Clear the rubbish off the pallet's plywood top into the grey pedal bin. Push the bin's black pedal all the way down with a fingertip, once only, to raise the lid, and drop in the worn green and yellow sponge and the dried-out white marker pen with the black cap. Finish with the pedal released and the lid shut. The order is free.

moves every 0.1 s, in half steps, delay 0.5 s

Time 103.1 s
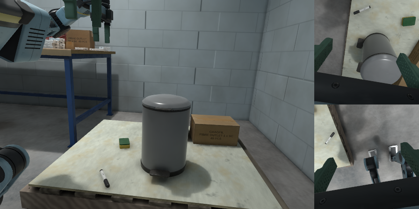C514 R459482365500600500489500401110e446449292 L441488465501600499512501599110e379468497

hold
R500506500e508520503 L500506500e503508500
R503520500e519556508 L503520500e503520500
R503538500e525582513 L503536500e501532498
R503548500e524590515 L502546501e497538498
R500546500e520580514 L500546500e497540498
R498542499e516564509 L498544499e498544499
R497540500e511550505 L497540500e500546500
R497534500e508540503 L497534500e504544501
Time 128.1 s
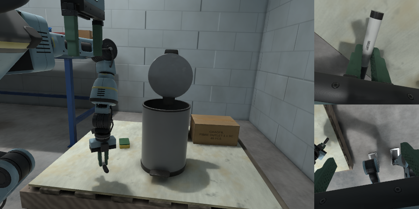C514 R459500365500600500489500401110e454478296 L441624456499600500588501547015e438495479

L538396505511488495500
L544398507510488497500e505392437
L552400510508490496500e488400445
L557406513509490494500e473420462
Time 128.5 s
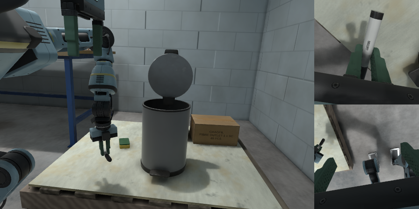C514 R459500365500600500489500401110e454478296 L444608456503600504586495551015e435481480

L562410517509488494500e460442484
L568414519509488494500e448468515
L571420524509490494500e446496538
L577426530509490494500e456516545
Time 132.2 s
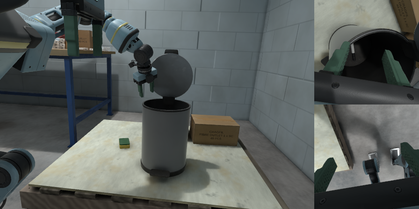C514 R459500365500600500489500401110e454478296 L487547501507591540577469556056e418454480

L442584537511518515509
L451588539511516515500
L461590538508516516509
L475594536508518516500
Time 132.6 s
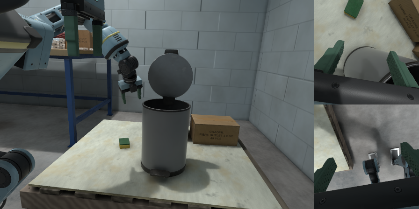C514 R459500365500600500489500401110e454478296 L467558509503588547587475542074e413454482

L483592534510518514504
L490568527507512510500
L498540516504508505500
L503526510503506502500
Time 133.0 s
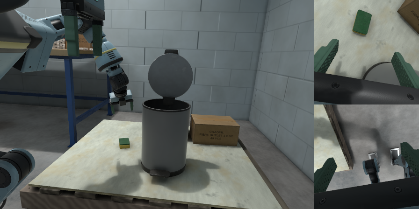C514 R459500365500600500489500401110e454478296 L452578519499584554595485526091e414466487

Re500498500 L502522511503504502500e483538507
Re500496500 L501524513503504502500e500528500
L501524513503504502500e520516492
L500524510502504504500
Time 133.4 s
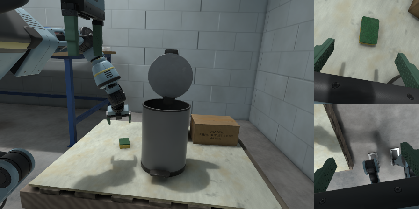C514 R459500365500600500489500401110e454478296 L448596525496581558599494515104e411486493

L506532512502504504500
L511548520503504502500e585516462
L512560521502504504500e592536453
L514564522e579554451
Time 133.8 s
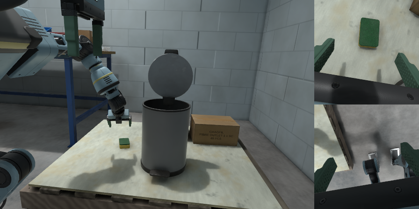C514 R459500365500600500489500401110e454477296 L449603528497580560599496510104e408494495

L515570528500502500500e555570453
L512568528e531576460
L506550519
L502528511
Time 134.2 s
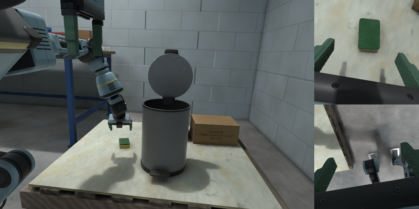C514 R459500365500600500489500401110e454477296 L449609531496578562600499507104e421497490

hold
L499502502
hold
hold
